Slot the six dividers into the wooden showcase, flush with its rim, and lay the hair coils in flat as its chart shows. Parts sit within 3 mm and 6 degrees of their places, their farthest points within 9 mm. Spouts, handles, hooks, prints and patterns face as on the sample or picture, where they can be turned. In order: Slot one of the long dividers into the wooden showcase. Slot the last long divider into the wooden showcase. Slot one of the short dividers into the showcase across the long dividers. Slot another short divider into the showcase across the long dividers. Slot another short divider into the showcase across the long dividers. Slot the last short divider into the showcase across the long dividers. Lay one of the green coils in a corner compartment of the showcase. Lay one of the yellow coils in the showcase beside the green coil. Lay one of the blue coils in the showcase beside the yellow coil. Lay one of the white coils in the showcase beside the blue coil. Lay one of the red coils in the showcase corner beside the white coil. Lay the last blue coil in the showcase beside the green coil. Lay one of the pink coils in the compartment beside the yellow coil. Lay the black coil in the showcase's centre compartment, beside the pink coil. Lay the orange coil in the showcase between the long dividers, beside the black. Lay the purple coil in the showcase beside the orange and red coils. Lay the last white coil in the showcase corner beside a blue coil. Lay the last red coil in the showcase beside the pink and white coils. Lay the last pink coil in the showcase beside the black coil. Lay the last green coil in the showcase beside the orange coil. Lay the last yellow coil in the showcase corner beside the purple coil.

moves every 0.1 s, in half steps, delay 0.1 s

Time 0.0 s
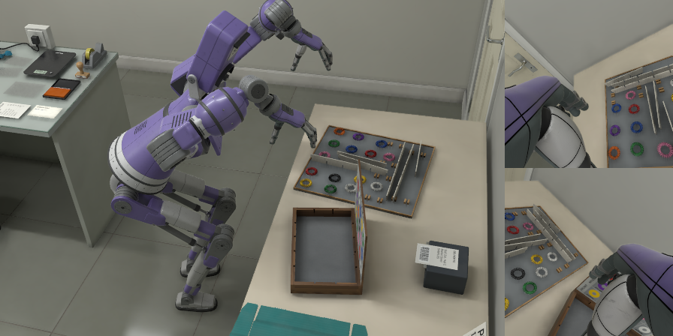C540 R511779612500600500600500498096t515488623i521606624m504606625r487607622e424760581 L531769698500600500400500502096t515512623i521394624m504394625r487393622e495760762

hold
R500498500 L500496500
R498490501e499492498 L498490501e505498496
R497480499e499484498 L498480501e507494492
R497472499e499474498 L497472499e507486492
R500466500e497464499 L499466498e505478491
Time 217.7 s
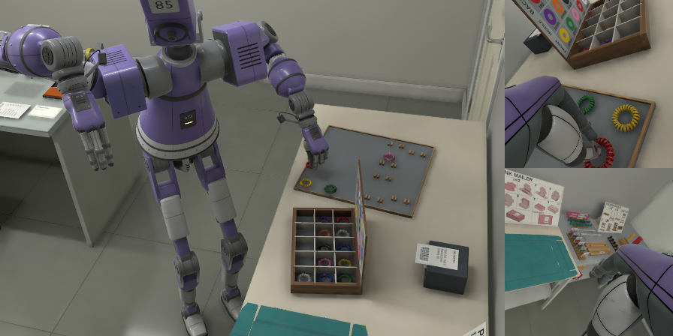C540 R399709522500600500543500410096t515488623i521606624m504606625r487607622e335684591 L530839654500600500452500587000t515463624i516445626m506457570r490459562e489760736

L490464425492496497500t500497499i500503499
L488478399491496495500t501495499i501504499
L488490390491496495500i501505499m500500499r500500499
L489496387489494496500
L489500385489494496500m500500498
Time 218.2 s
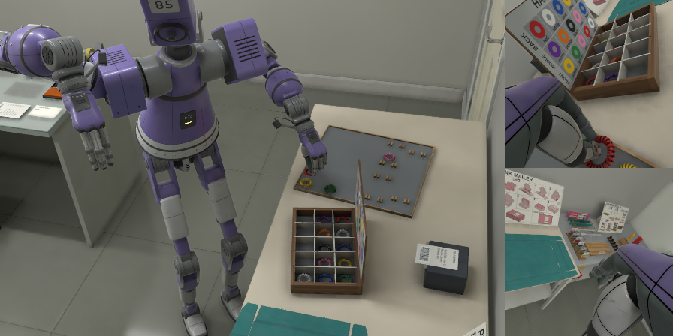C540 R399709522500600500543500410096t515488623i521606624m504606625r487607622e335684591 L528831633504600493449508585000t515463624i516445626m506456570r490459562e489777727

L488500388489494496500t500496499i500503499m500500499
L487500386488494495500t500497499
L488500388488494495500i500502499m500500501
L488500388487494495500m500500502r500500501
L487500386486494494500t500498500
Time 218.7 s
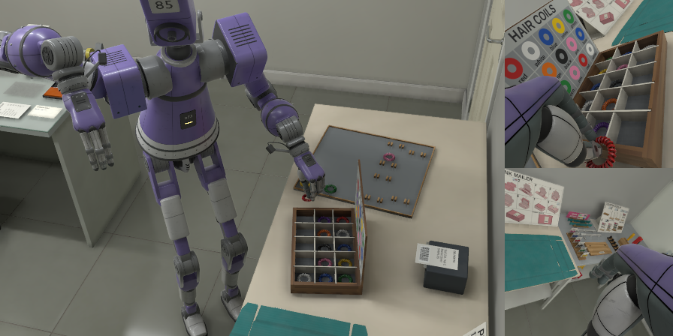C540 R399709522500600500543500410096t515488623i521606624m504606625r487607622e335684591 L524831603508598484444518581000t515464624i516445626m506456569r490459562e488800702

L488500388488494493500i500502500m500500502r500500502
L486500384488494495500t500497499e502524403
L488500388488496495500t500497499e529510414
L489500387490496494500e533504413
L488504390490494494500e533500413
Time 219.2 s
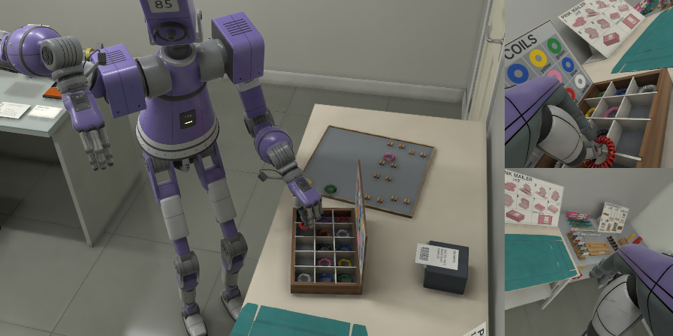C540 R399709522500600500543500410096t515488623i521606624m504606625r487607622e334684591 L520831572514595474441529575000t515463625i516444626m506456572r490459564e486809676

L488506403491494495500m500500501e529496423
L492518424492496497500r500501501e525494441
L494520452495498498500e518494464
L498512477e513496485
hold
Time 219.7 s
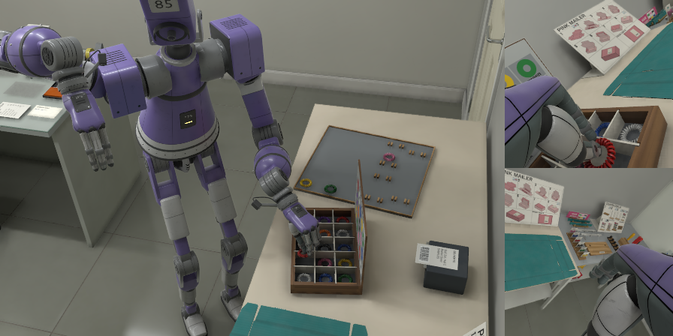C540 R399710522500600500543500410096t515488623i521606624m504606625r487607622e334684591 L518834549519593468439537571000t515463625i516444626m506456573r490460565e492808657

hold
hold
L501512502
L501526502
L501534502
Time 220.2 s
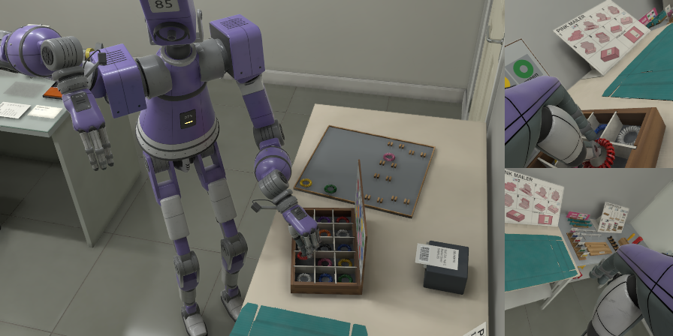C540 R399709522500600500543500410096t515488623i521606624m504606625r487607622e334684591 L518835549519593468440537571000t515463625i516444626m506456573r490460565e493808657

L500534500
L500526500
L500520500
L501512502
L500506500
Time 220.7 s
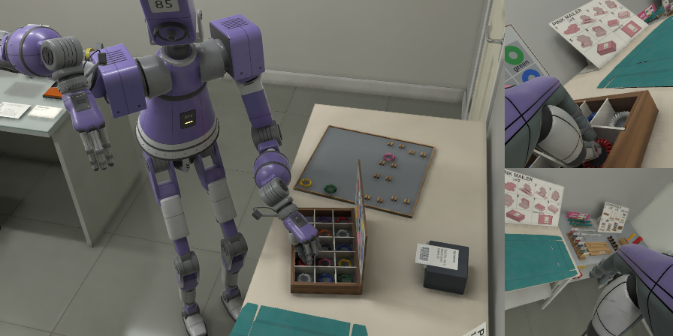C540 R399709522500600500543500410096t515488623i521606624m504606625r487607622e334684591 L518842549519593468440537571000t515463625i516444626m506456573r490460565e491808657

Lt500499500i500501499m500500501
Lt500502500i500498499r500500501
L500500500t500503500i500495500m500500501
Li500495500m500500501r500500501
hold
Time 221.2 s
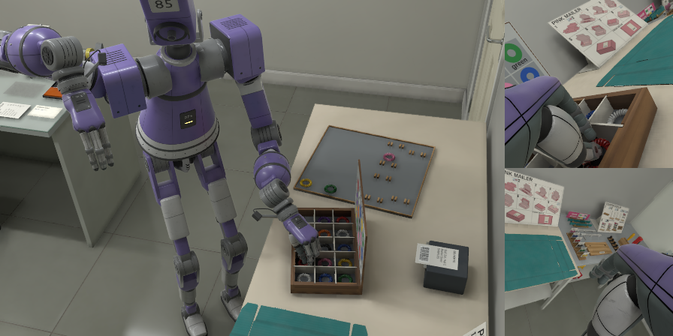C540 R399709522500600500543500410096t515488623i521606624m504606625r487607622e334684591 L518843549519593468440537571001t515465625i516442625m506456574r490460565e491808658

hold
hold
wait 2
L500478500
L501454502
L502424504501500502500
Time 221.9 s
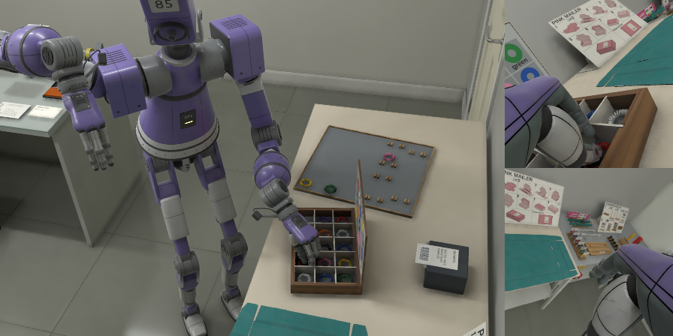C540 R399709522500600500543500410096t515488623i521606624m504606625r487607622e334684591 L518842549519593468439537571004t515466625i516439626m506456574r490460566e491808658

L501404506506500504500e530490488
L503392510509500505500
L504392518509502505500t500501500i499499500
L510402539510502506500
L516414564510500506500
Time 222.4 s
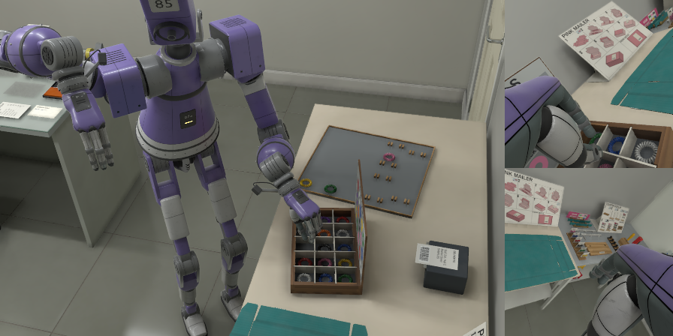C540 R399709522500600500543500410096t515488623i521606624m504606625r487607622e334684591 L518817552516595472439532572004t515467625i516439626m506456574r490460566e498806654

L521442588510500506500
L522466605512500505500
L529486608512500505500
L533496609510500506500e529484595
L543500606510500506500e528476598
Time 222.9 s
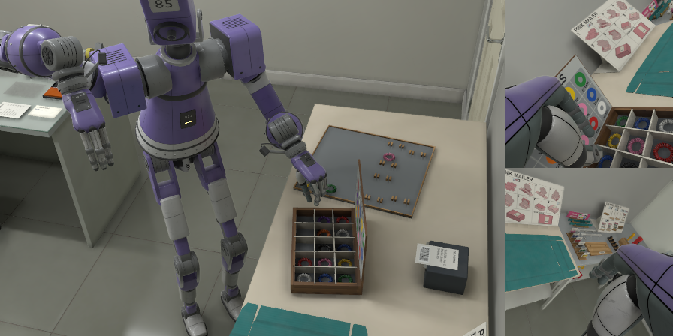C540 R399709522500600500543500410096t515488623i521606624m504606625r487607622e334684591 L524803575511597481438522575005t515467625i515439626m506456574r490460566e505804665

L553500603512500505500
L562502594509500505500
L570502593509500505500
L575500586509500505500
L582500580509500505500
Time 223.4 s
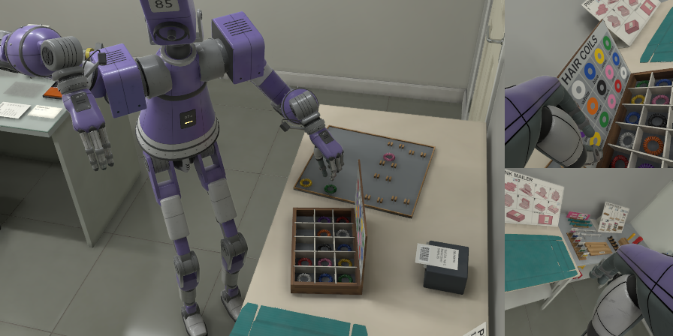C540 R399709522500600500543500410096t515488623i521606624m504606625r487607622e334684591 L539804601506599488437513577005t515467625i515439626m506456574r490460566e511796690

L586500576509500505500
L588500575509500505500
L588500575509500505500
L587500578508500503500
L583500579508500503500
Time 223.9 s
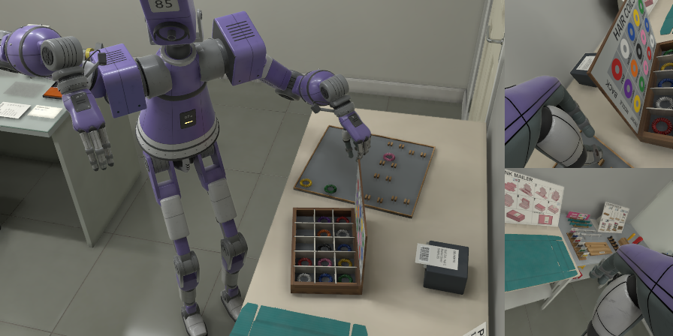C540 R399709522500600500543500410096t515488623i521606624m504606625r487607622e334684591 L561804621502600496437504578005t515467625i515439626m506456574r490460566e514787702

L581500583
L576500583503498501500
L574500588e503488512
L570502593502500499500
L564508591
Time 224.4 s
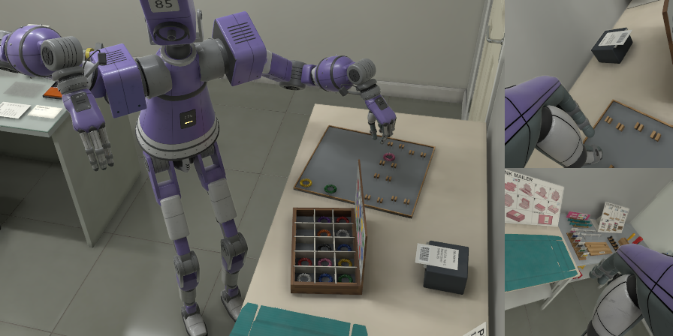C540 R399709522500600500543500410096t515488623i521606624m504606625r487607622e334684591 L583803643500600500437500578005t515467625i515439626m506456574r490460566e516782708

L561526588
L554548583
L543574566
L531592545
L518608527
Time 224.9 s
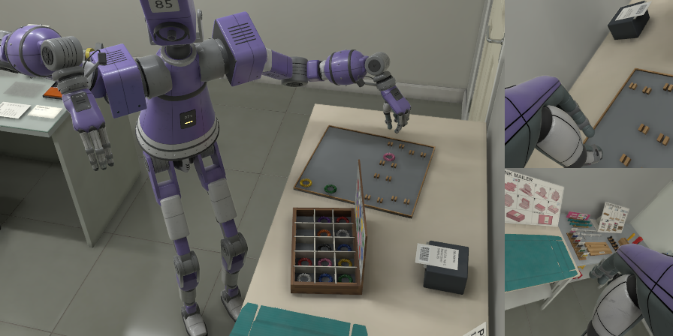C540 R399709522500600500543500410096t515488623i521606624m504606625r487607622e334684591 L598813665500600500437500578005t515467625i515439626m506456574r490460566e517780709

L509608513
L504594507
L503574505
L501540502
hold
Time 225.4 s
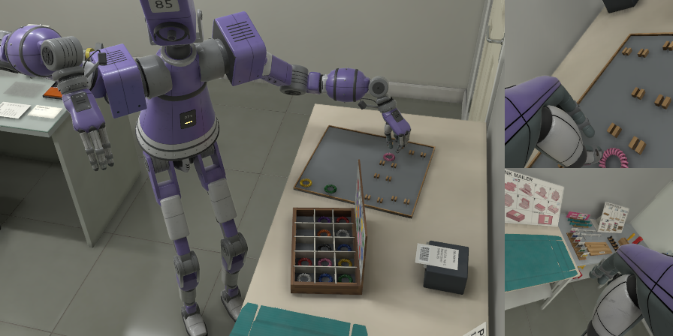C540 R399709522500600500543500410096t515488623i521606624m504606625r487607622e334684591 L601838669500600500437500578005t515467625i515439626m506456574r490460566e516785703

hold
hold
L498512501
L498522501
L498528501
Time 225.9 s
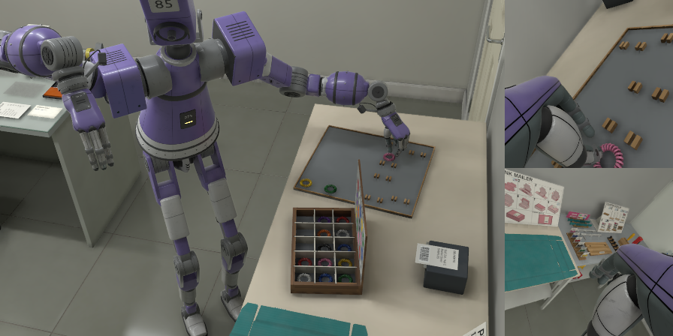C540 R399709522500600500543500410096t515488623i521606624m504606625r487607622e334684591 L601842670500600500437500578005t515467625i515439626m506456574r490460566e516786703

L500526500
L500522500
L500514500
hold
L499502498
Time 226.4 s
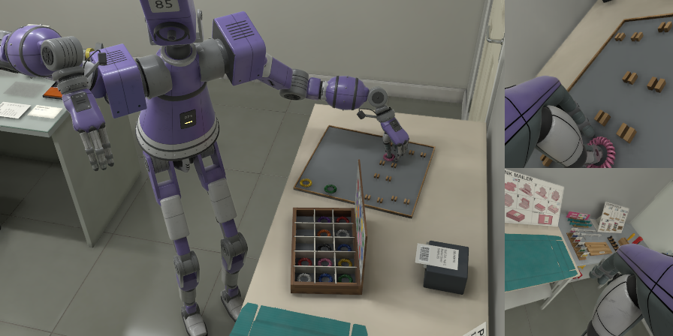C540 R399709522500600500543500410096t515488623i521606624m504606625r487607622e334684591 L601847670500600500437500578005t515467625i515439626m506456574r490460566e516787701

Lt500496500i501503500
Lt500497499i500503499
Lt500495499i501505499m500500498r500500498
Lt500499500i500502500m499500500r500500501
Lt500496499i500503499m500500499r500500499
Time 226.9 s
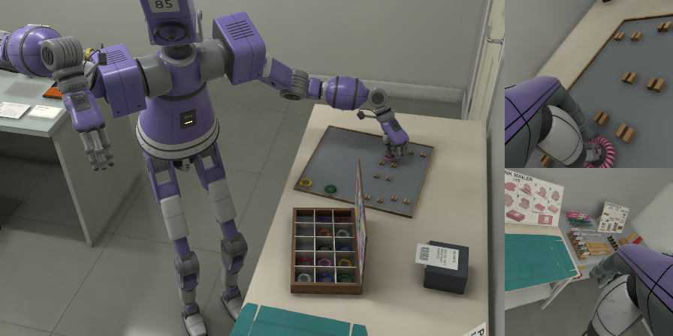C540 R399709522500600500543500410096t515488623i521606624m504606625r487607622e334684591 L601847669500600500437500578000t515464624i516442625m506456573r490460565e516787701

Li500503499m500500498r500499498
Lm500500497r500500497
Lm500500497r500500497
Lm500500497r500499498
L500494500r500499498
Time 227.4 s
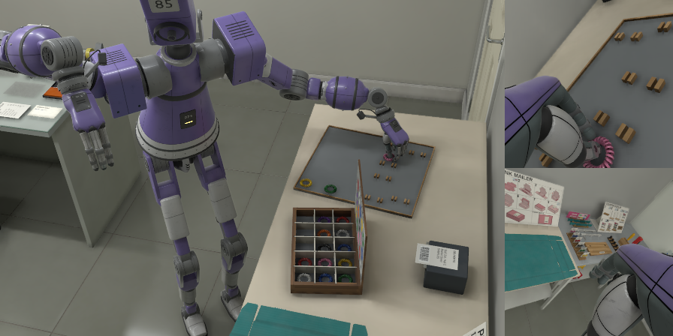C540 R399709522500600500543500410096t515488623i521606624m504606625r487607622e334684591 L601847669500600500437500578000t515462624i516443625m506456570r490460562e516787701

L500484500
L501468502m500500499
L501458502
L500468500
L500488500
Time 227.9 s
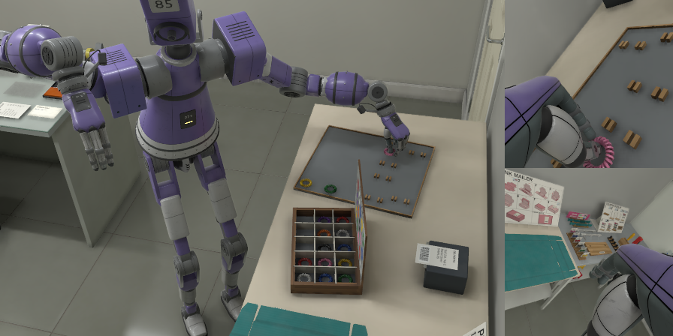C540 R399709522500600500543500410096t515488623i521606624m504606625r487607622e334684591 L601840670500600500437500578000t515462624i516443625m506456569r490459561e516786703

L500498500
hold
L499496498
L500474496
L499450489
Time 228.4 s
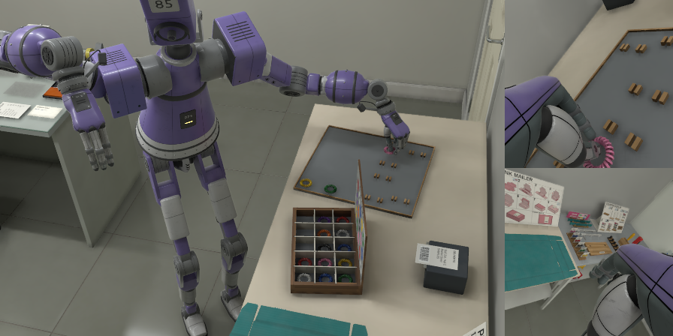C540 R399709522500600500543500410096t515488623i521606624m504606625r487607622e334684591 L601839669500600500437500578000t515462624i516443625m506456569r490459561e516786703

L495430471
L487426451
L482440426
L477464407
L474484397
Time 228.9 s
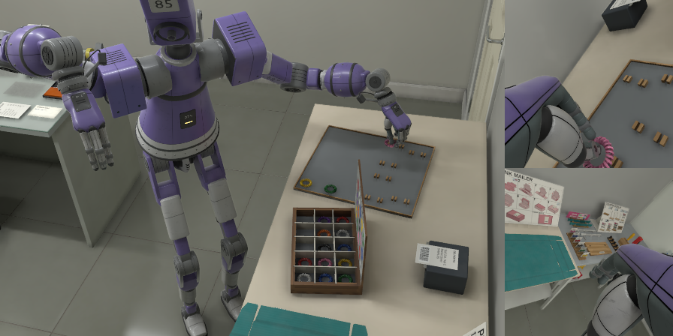C540 R399709522500600500543500410096t515488623i521606624m504606625r487607622e334684591 L598822657500600501437500578000t515462624i516443625m506456569r490459561e517783706

L471494394
L458498400e500522469
L444498407e490526471
L430500421497500499500
L419500430495500498500
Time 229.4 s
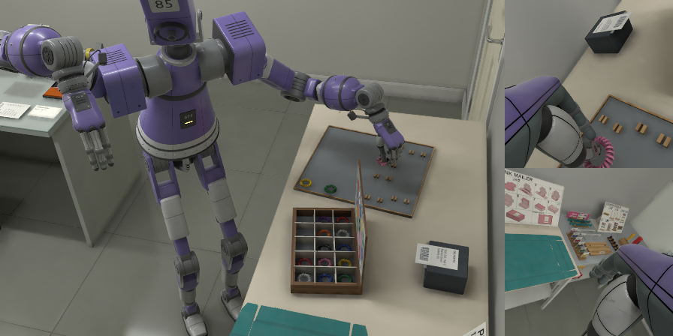C540 R399709522500600500543500410096t515488623i521606624m504606625r487607622e334684591 L586821631501600501437500578000t515462624i516443625m506456569r490459561e518788698

L410502439492500497500
L406500448492500497500
L401502457492500497500
L400502460491500495500
L399502458491500495500
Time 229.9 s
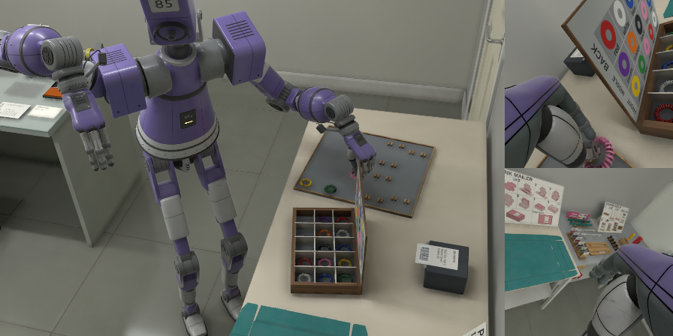C540 R399709522500600500543500410096t515488623i521606624m504606625r487607622e334684591 L561821617504600494437507577000t515462624i516443625m506456569r490459561e506796697

L402500454492500497500
L406500448494500496500e439532472
L411500441494500496500
L418500429491500495500
L427500420488500495500e463522456
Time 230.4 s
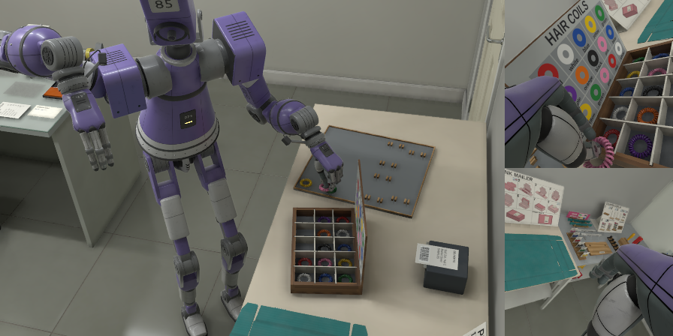C540 R399709522500600500543500410096t515488623i521606624m504606625r487607622e334684591 L536821603508599487437515576000t515462624i516443625m506456569r490459561e489804693

L441502411488500493500e483516451
L456502406488500493500e503514447
L466506399486500494500e513512440
L472512398486500494500e520506441
L477530407488500493500e523502451
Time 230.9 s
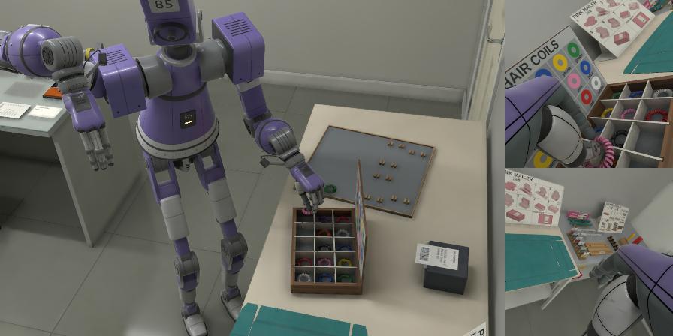C540 R399710522500600500543500410096t515488623i521606624m504606625r487607622e335684591 L522822578514596476438528573000t515462624i516443625m506456569r490459561e485809679

L481548420488500493500e513502463
L489558450491500495500e498502483
L495554476492500497500e497500499
L499536494e500498509
Le501500506
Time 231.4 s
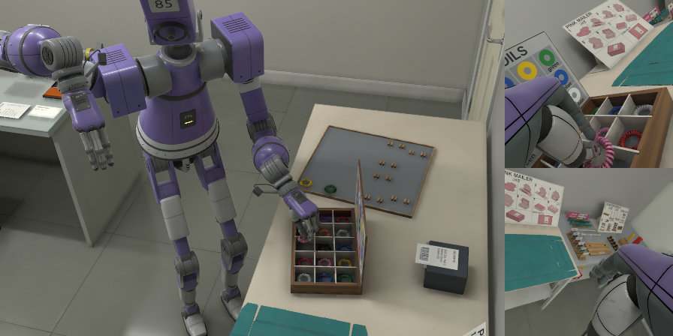C540 R399709522500600500543500410096t515488623i521606624m504606625r487607622e334684591 L519834563519593468439537570000t515462624i516443625m506456569r490459561e487809670

hold
L501500502500500500500
hold
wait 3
L501500502
hold
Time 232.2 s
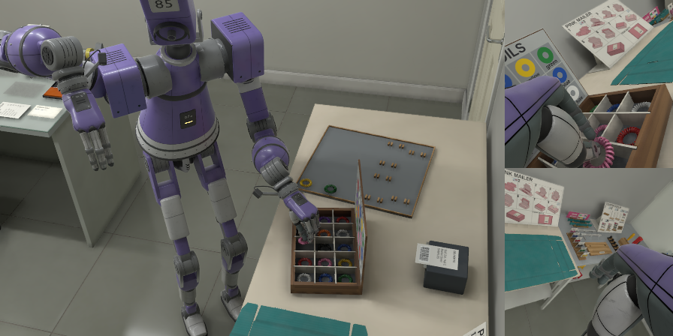C540 R399709522500600500543500410096t515488623i521606624m504606625r487607622e334684591 L519834563519593467439537570000t515462624i516443625m506456569r490459561e487809671

hold
hold
L497514499
L497526499
L498534501
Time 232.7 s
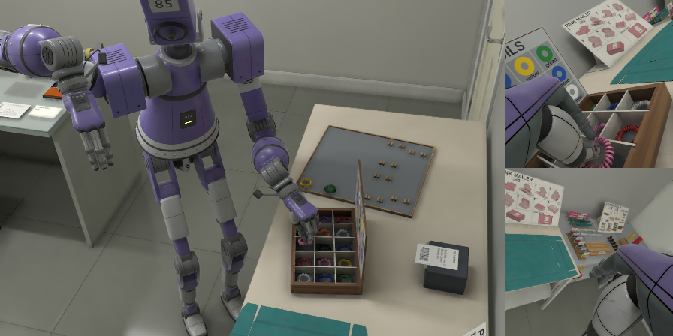C540 R399709522500600500543500410096t515488623i521606624m504606625r487607622e334684591 L519836563519593468439537570000t515462624i516443625m506456569r490459561e487809671

L500532500
L500526500e504500503
L500520500e512498503
L502510499
L502504499
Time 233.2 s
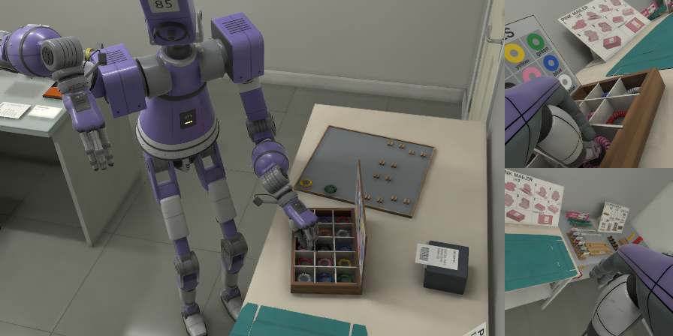C540 R399709522500600500543500410096t515488623i521606624m504606625r487607622e334684591 L519843563519593467439537570000t515462624i516443625m506456569r490459561e487809672

L500504500t500499500i500501500m500500501r500500501
Lt500502500i500499500m500500502r500501504
Lt500504500i500497500m500500502r500501505
Lt500504500m500500502
Lm500500502
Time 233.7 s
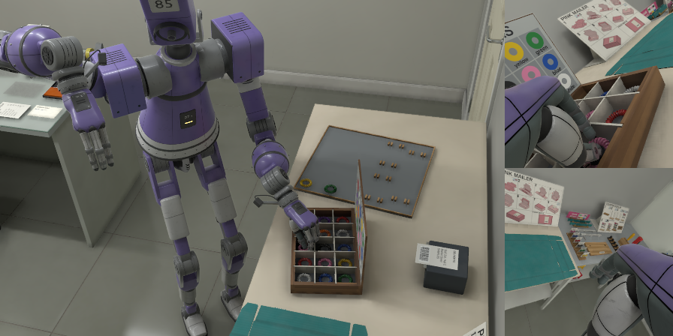C540 R399709522500600500543500410096t515488623i521606624m504606625r487607622e334684591 L519844563519593467439537570002t515465624i516441625m506456571r490460565e487809672

Lm500500502
Lm500500502
L500492500
L501474502m500500501
L507456510503500501500
L520442523510500506500
